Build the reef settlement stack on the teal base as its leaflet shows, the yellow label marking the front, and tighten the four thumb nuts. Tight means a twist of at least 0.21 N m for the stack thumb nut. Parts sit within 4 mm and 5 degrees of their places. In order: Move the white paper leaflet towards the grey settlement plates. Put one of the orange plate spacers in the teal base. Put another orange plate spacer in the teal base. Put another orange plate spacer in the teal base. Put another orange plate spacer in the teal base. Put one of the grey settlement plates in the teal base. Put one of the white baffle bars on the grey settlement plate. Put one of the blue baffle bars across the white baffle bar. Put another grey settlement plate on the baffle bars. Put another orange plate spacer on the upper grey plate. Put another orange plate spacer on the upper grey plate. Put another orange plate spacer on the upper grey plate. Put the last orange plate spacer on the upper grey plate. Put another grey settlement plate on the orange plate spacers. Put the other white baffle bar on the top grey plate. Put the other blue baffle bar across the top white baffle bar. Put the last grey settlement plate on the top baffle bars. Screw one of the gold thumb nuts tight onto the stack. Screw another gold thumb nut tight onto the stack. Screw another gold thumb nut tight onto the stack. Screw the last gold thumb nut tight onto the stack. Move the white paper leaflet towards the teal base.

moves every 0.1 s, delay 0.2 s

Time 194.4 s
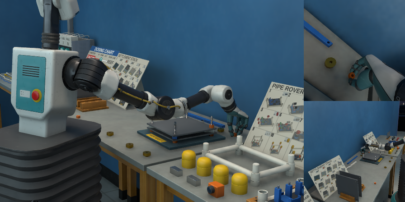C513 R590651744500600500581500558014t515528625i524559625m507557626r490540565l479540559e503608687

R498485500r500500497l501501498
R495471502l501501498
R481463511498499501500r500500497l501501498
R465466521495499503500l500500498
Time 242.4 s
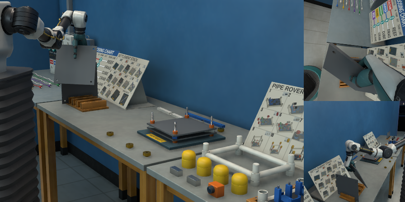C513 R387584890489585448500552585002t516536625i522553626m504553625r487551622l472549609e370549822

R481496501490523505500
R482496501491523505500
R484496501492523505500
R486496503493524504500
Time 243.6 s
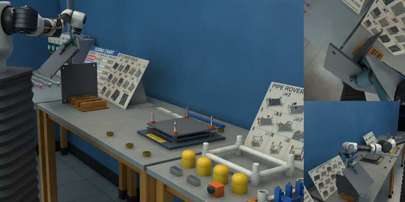C513 R370580896425559470549580535002t516536625i522553626m504553625r487551622l472549609e371539824

R501493508497523508500
R504493508498523509500
R506492507498523511500t500517494i498489496m500497498
R508491508499523512500
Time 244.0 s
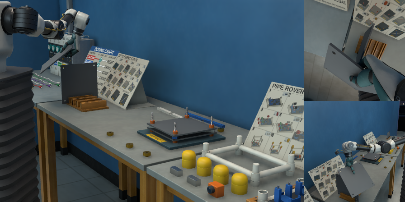C513 R370579901414551492549586517002t516536625i522553626m504553625r487551622l472549609e373542823

R508491508499522512500
R510490508500522513500
R510489508501521514500
R513488508503521514500
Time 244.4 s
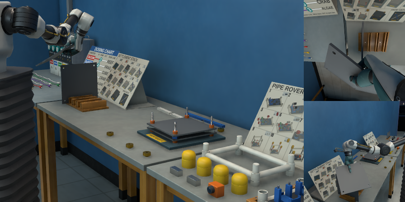C513 R374576907409535523536593499001t515536625i520553626m504553624r487551622l472549609e379551820

R513488508504520514500
R515487507506520514500
R515486508507520514500
R516485507509520513500
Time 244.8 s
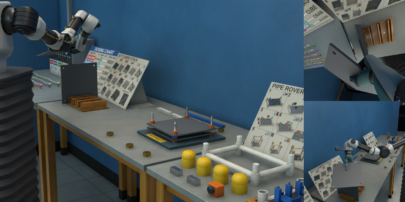C513 R380571912415517550517598495001t515536625i520553626m504553624r487551622l472549609e383560815

R516484506510520513500
R516482504511520512500
R516480503512519511500
R514480502511518510500
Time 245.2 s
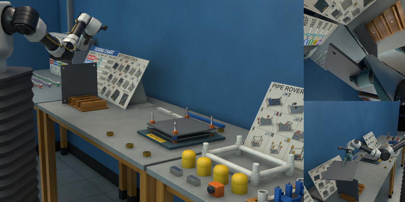C513 R387566915430498571500600503001t515536625i520553626m504553624r487551622l472549609e386567810

R512483502510515509500
R506488501507509505500
hold
hold
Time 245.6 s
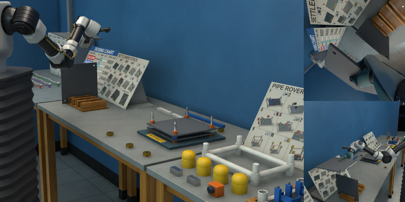C513 R394558918453477585489597520001t515536625i520553626m504553624r487551622l472549609e386576804

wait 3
R498497498
hold
R498497498
hold
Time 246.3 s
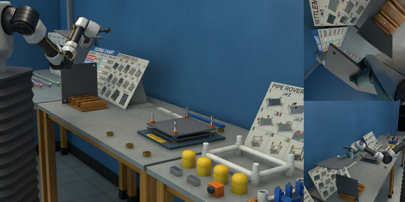C513 R395557917454476585489597522001t515536625i520553626m504553624r487551622l472549609e385576804

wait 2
B500500498
B501500492
B502500482
B503499472
Rt500517494i500490496 B503499463
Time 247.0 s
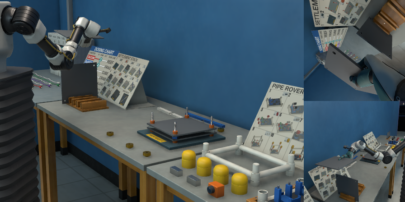C513 R396557917455476586489597522001t515536625i520553626m504553624r487551622l472549609e386577803

R499497499501500501500 B504499455
B505499447
B506499440
B507499433
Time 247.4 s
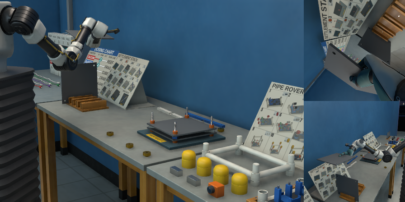C513 R417557907466475591491597523001t515536625i521552626m504553624r487551622l472549609e394577794

B507498427
B507498423
B508498420
B508498418
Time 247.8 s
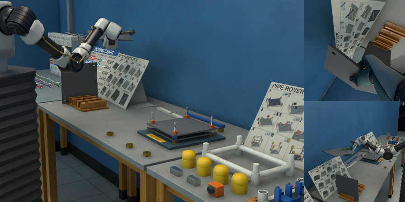C513 R448557886485475596496597524001t515536625i521552626m504553624r487551622l472549609e403577779

B508498418
B508498418
B508498419
B507498421
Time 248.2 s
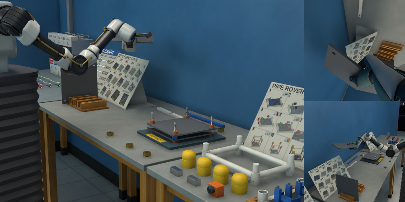C513 R475557858505475597501597525001t515536625i521552626m504553624r487551622l472549609e408577765

B507498425
B507498430
B506498435
B505499442
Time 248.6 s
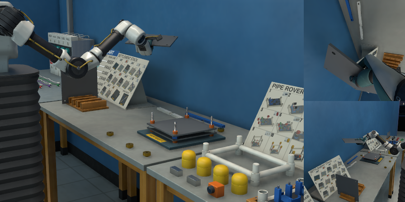C513 R499557816530475592508597524001t515536625i521552626m504553624r487551622l472549609e410577742

B505499450
B504499458
B503499467
B502500476
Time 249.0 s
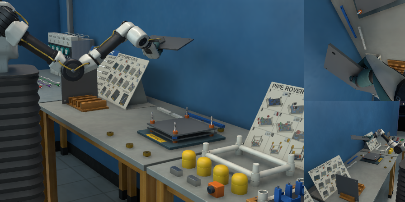C513 R509557787545475586511597522001t515536625i521552626m504553624r487551622l472549609e409577730

B502500486
hold
hold
hold
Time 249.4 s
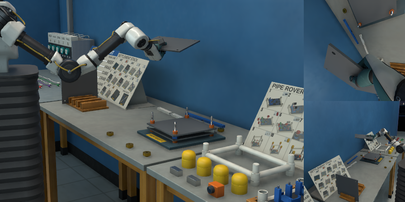C513 R511557776550475583513597521001t515536625i521552626m504553624r487551622l472549609e408577726

hold
Ri500492497m500498499
hold
hold
R501508493500503501500
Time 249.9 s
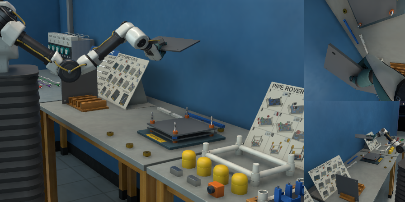C513 R511557776550475583513597521001t515536625i521552626m504553624r487551622l472549609e408577726

R504520483499507502500
R507534473497510503500
R509539467496512502500
R508543464496514503500
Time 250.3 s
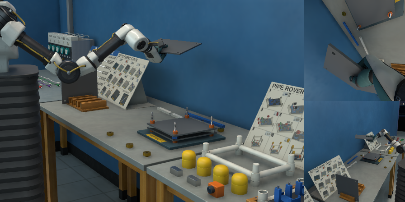C513 R513563772556477580512597519001t515536625i522552626m504553624r487551622l472549609e406580724

R507543464496514503500
R506543464496514503500
R505542464497514503500
R503543463497514503500
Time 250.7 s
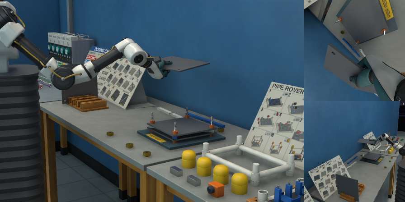C513 R517580758569484571510599512001t515536625i522552626m504553624r487551622l472549609e402584720

R502541464497514503500
R501536469498512503500
R500526476499509502500
R499514486499506501500
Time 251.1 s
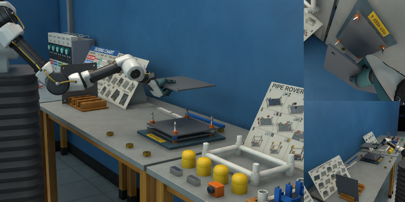C513 R520601741583492555506600505001t515536625i522552626m504553624r487551622l472549609e397589715

hold
hold
hold
hold
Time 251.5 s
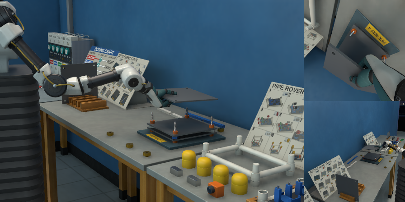C513 R520607735587494550505600503001t515536625i522552626m504553624r487551622l472549609e396590714

hold
R500496501
hold
hold
hold
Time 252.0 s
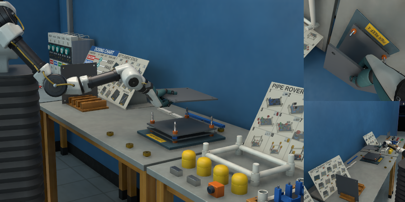C513 R521606735587494549505600503001t515536625i522552626m504553624r487551622l472549609e396590714

R498503500
R498508500t500514496i499494498m500499500
R498507500t500512496
Rt500511497i499495498
Rt500510497
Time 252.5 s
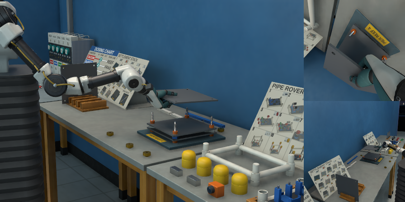C513 R520609735587494549505600503002t515536625i521553626m504553624r487551622l472549609e396590714

R498497501m500499499r500498499
Rt500509497
R498503501i500495498
R499512501
R498520501501501500500
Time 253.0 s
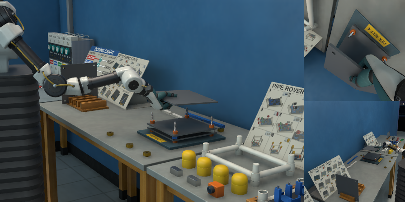C513 R520610735587494550505600503002t515536625i521553626m504553624r487551622l472549609e396590714

R498521501501502501500t500509497
R498520501
R498516501
R498512501
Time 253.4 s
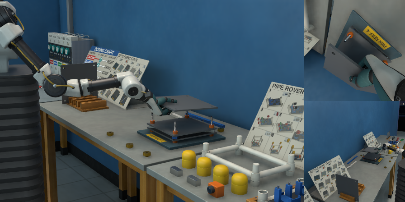C513 R520617735587495548504600504002t515535625i521553626m504553624r487551622l472549609e396590715

R498509500
R499508500
R499507500
R499505501
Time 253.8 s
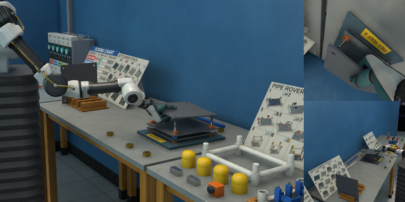C513 R520625735588495548503600504002t515535625i521553626m504553624r487551622l472549609e396590716

R499501501500501500500
hold
R498497501
hold
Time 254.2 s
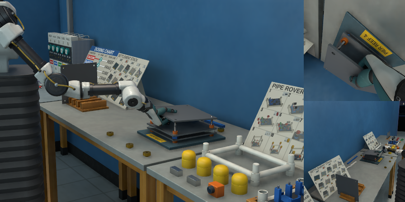C513 R520627735588495548503600504002t515535625i521553626m504553624r487551622l472549609e397589716

hold
hold
R498500500
R498502500501499500500
R498504500502499500500
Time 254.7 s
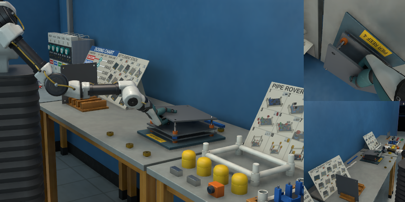C513 R520628735588496547503600503002t515535625i521552626m504553624r487551622l472549609e397589716

R499503500t500508498m500500501
hold
hold
hold
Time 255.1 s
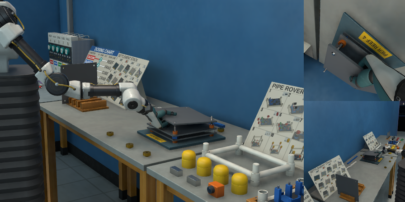C513 R520630735588496548502600505003t515535625i521552626m504553625r487551622l472549609e398589716

R498497501497499504500t500504499i500498500r500499500
R496496499495498508500t500501500i500500501r500499500
R495495498493498510500t500498500i500502501m500502500r500502500l500502500
R494496497493499510500t500499500i499500500m500501500r500500499l500501500
R492497497493499510500t500497500i500501500m500503500r500502500l500502500
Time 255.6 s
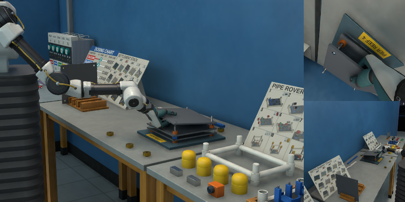C513 R520630735587504549495600500004t515535625i522554627m504554625r487552623l472550609e399587717

R492499497493499510500t500496500i500504501m500504500r500504500l500503500
R492501497493500511500t500496500i500511500m500507500r500509500l500516500
R491502497493500511500t500500499i500509499m500504500r501507499l500510500
R491503497493500511500t500498499i500510499m500505500r501508499l501510499
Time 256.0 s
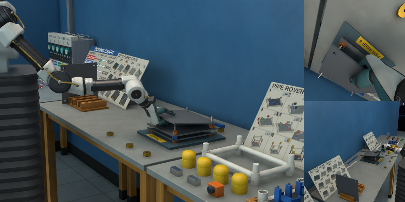C513 R517631733584522549481598490011t515531625i521556627m504558625r487556622l472555610e401585718

R491503497493500511500i500503498m500504500
R491503497493500512500i500501499m500505500r500503500
R491502496493500512500t500501500m500505501
R491502496493500512500i500499500m500504500
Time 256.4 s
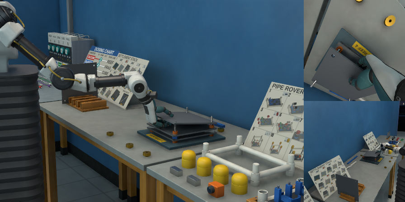C513 R514632732580539546466592481021t515527625i521565626m504561625r487565621l473567609e405582720

R490502496493500511500t500507499
R488503495494500511500t501510498m500501500
R488501495494500510500t500503499m500504502l500498500
R487501494495500508500l500497500
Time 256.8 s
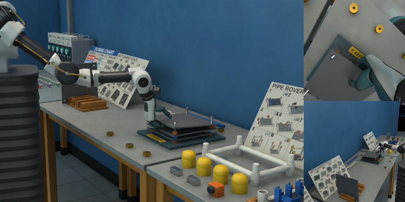C513 R511634730572555542453584472019t515529625i521564625m504562624r487565621l472569609e408577723

R486501494497500505500t500499500m500506502
R487501494499500502500m500505502
R487502493r500499500l500500501
R484501492l500501500
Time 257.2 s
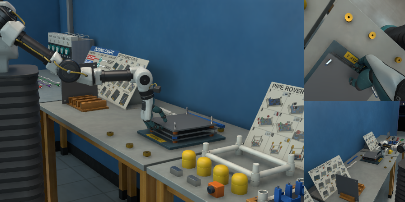C513 R506636727566564538445577468019t515530624i521564625m504564625r487566622l472566609e407578722

R483499492m500499500
R487498495m500497499
hold
hold
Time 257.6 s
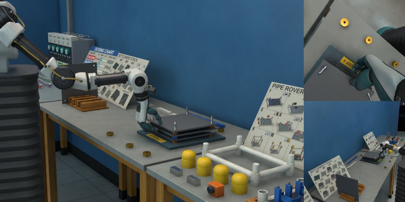C513 R500636724566564538444576468020t515530624i521564625m504567626r487565622l473567609e402585719

R500498501
hold
hold
hold
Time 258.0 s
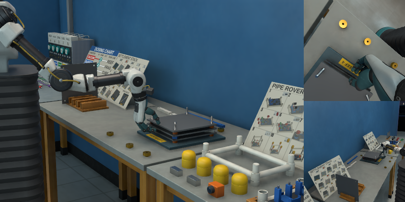C513 R500637724566564538444576468019t515530624i521564625m504565626r487565622l472567609e402585719

R499498500
hold
hold
R499498500
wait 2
R495482499
R491466497499499500500t500493500i500507500m500506499r500507500l500506500
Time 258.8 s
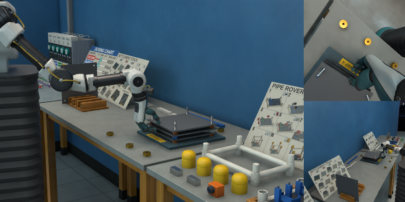C513 R500637723566564538444577468019t515530624i521564625m504565626r487565622l472567609e402585719

R490458497496494501500t500491500i500508500m500508499r500508500l500508500
R492462499492488503500m500507500
R497472503488483503500
R500483506486481504500
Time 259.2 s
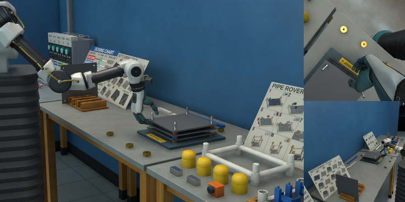C513 R497623722562567540446574459034t515522624i521571625m504572625r487572622l473574609e401585718

R501490508486480504500
R502489508487479504500
R501489508487479504500
R502489509487479503500
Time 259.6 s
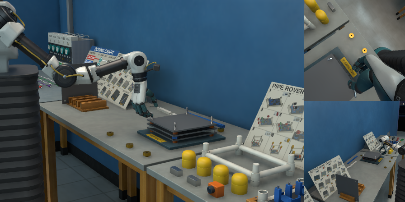C513 R497618725546578542458561433036t515521624i521572625m504572625r487573622l473575609e406580724

R503489510488479503500
R503489510488478502500
R504489510489478502500
R504489511489478502500
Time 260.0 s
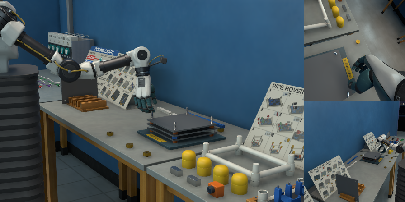C513 R498615727532586540476548415036t515521624i521572625m504572625r487573622l473575609e408577729

R506488511490478501500
R506489512491477500500
R506489512491477500500
R506488513491476500500
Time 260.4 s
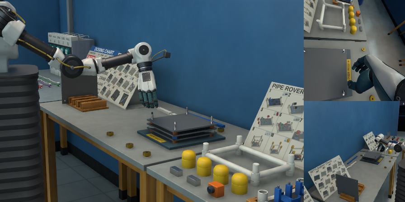C513 R500611732518592534504534406036t515521624i521572625m504572625r487573622l473575609e410573734

R507487514492476500500
R507488513493477500500
R508488514493477500500
R508487515494476499500
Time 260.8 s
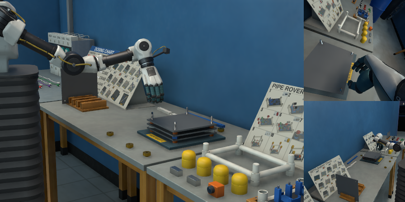C513 R503607737506596526539522411036t515521624i521572625m504572625r487573622l473575609e411570738

R508487516494475499500
R507487516494476499500
R508487517495476498500
R508487517495476498500
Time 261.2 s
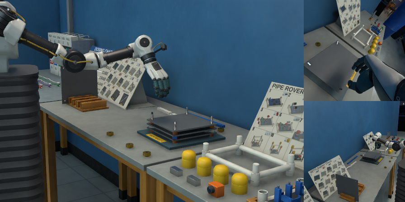C513 R506603743498598518568515428036t515521624i521572625m504572625r487573622l473575609e411567741

R508487517495476498500
R508487518495476498500
R508487518496476497500
R508487519496476497500
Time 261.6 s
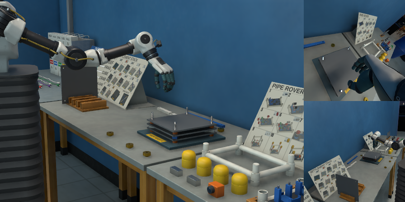C513 R510599748496599511586509451036t515521624i521572625m504572625r487573622l473575609e412565742

R507487519496476497500
R507486519496476497500
R506488517497478496500
R505489515497481496500
